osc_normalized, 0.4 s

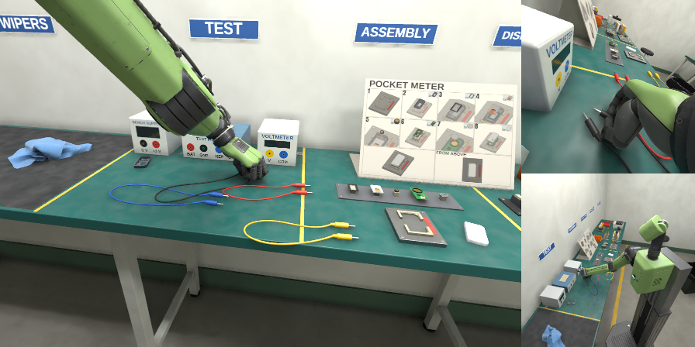R 337 -580 -4, 14 -19 -97, -75 -66 2, 0, tips 17 36 105, 19 56 107, 6 44 69, -10 40 61. Base. Camera -341 -323 367, 83 -34 -44, -37 -93 3

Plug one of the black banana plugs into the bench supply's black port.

[-0.001, -0.003, 0.045, 0.007, 0.035, 0.022, 1.00, -0.004, -0.071, 0.044, -0.012, 0.057, 0.047, 0.001, 0.001, -0.029, 0.000, 0.008, -0.029, 0.000, 0.000, 0.000]
